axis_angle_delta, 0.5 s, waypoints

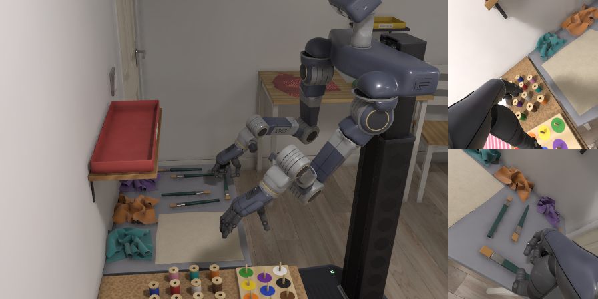R 427 -168 48, 0 0 -100, 99 -13 0, 14, tips 17 26 106, 17 68 108, 6 44 74, -10 40 66, -22 39 60. L 480 335 182, 0 0 -100, -99 11 0, 96, tips 15 12 123, 21 -106 124, 4 -106 125, -13 -107 122, -28 -104 102. Base. Camera 751 1352 942, -18 -88 -44, -98 20 0

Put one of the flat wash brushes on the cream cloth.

right position: -0.2 -0.4 -5.2; gripper: 1.4; thumb: 0.0 0.0 0.0; index: 0.0 0.0 0.0; middle: 0.0 0.0 0.1; ring: 0.0 0.1 0.0; little: 0.0 0.0 0.0
